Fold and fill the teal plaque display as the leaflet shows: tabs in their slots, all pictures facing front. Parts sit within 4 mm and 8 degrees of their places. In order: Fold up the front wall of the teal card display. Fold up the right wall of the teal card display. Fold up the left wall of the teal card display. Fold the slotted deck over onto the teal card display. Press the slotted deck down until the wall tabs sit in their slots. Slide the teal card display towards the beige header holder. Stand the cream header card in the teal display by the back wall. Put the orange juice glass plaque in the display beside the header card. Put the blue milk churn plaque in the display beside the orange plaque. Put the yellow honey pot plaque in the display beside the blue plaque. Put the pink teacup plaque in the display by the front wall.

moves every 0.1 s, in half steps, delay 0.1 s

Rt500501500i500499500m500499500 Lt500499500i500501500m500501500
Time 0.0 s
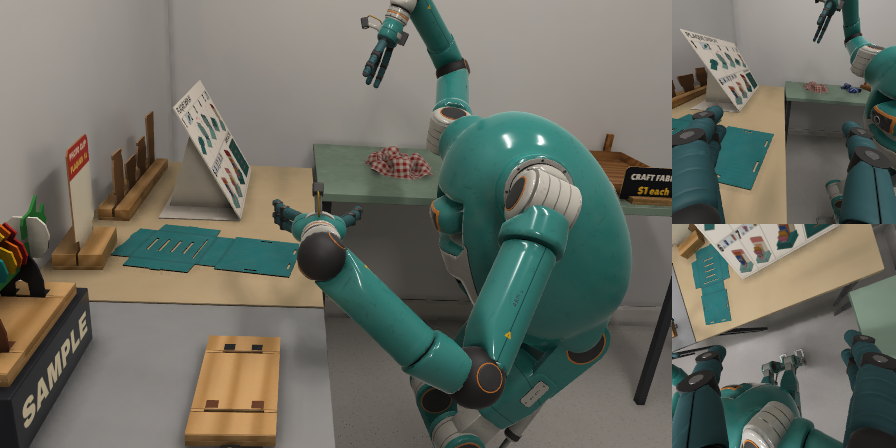C521 R523548635465592480519528594126t500425646i512574647m488574647e585547681 L494593504495507600600497505126t500575645i512426647m488426647e558632438

R500494500t500509500i500491500m500491500 L500494500t500491500i500509500m500509500
R500484500t500512500i500488500m500488500 L500484500t500488500i500512500m500512500
R500484500t500511500i500489500m500489500 L500484500t500489500i500511500m500511500
Rt500508499i500490499m500490499 Lt500491500i500511500m500511500
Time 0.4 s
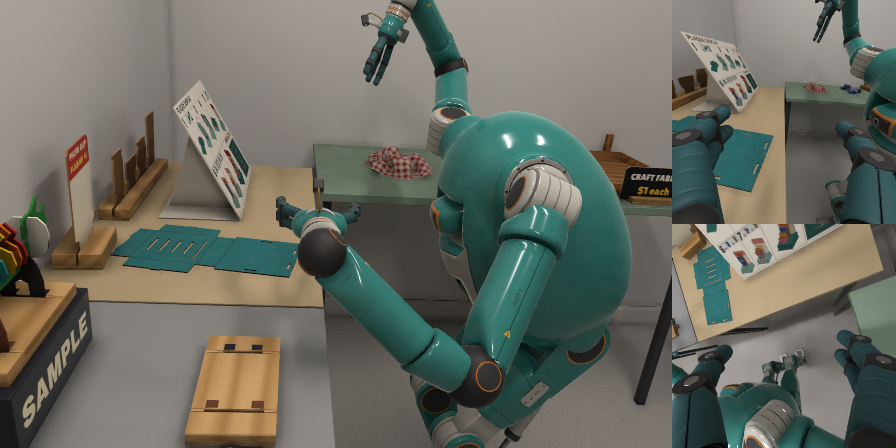C521 R523546635465592480519528594112t500435646i512564647m488564647e584546681 L494591504495507600600497505113t500566646i512436647m488436647e557631437

Rt500507500i500489500m500489500 Lt500493500i500511500m500511500
Rt500506500i500489500m500489500 Lt500494500i500511500m500511500
Rt500506500i500488500m500488500 Lt500494500i500509500m500509500
Rt500507500i500489500m500489500 Lt500494500i500504500m500504500
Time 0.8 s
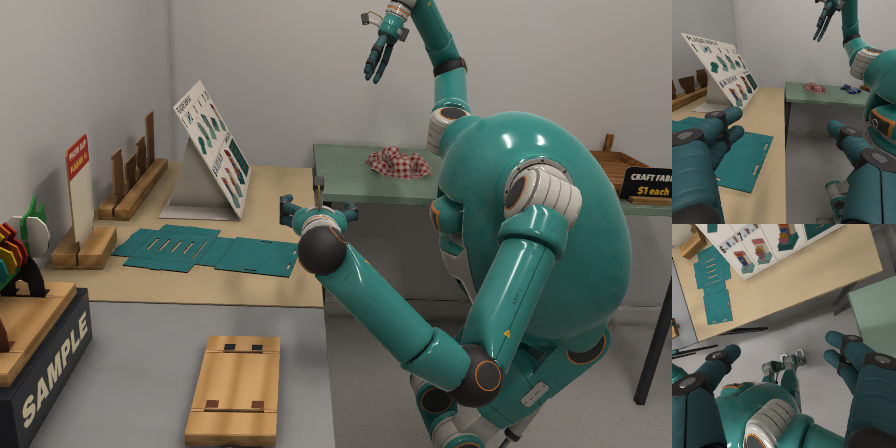C521 R523546635465592480519528594092t500443646i512552647m488552647e583546681 L494590504495507600600497505092t500557646i512448647m488448647e557631437

R502494500t500507500i500489500m500489500e506492498 L500492500t500493500i500503500m500503500
R504478500500500502500t500508500i500488500m500488500e516476498 L500476500500500502500t500499500i500503500m500503500e498480504
R504462500t500509500i500495500m500495500e522456497 L502460500t500503500i500500499m500500499e500462506
R504450502500500502500t500509500i500495500m500495500e518444497 L502448500500500502500t500498500i500501500m500501500e500450506
